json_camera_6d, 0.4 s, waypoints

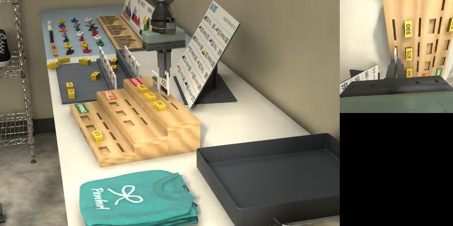R -15 -112 1586, 2 93 35, -94 14 -30, 4. Base. Camera 612, -2 -94 -35
{"arm": {"position": [-0.015, -0.112, 1.586], "rotation": [0.330, 0.327, -0.886, -0.944, 0.139, -0.300], "gripper": 0.004}, "base": [0.000, 0.000, 0.000]}

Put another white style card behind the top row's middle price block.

{"arm": {"position": [-0.015, -0.104, 1.590], "rotation": [0.330, 0.332, -0.884, -0.944, 0.128, -0.304], "gripper": 0.000}, "base": [0.000, 0.000, 0.000]}
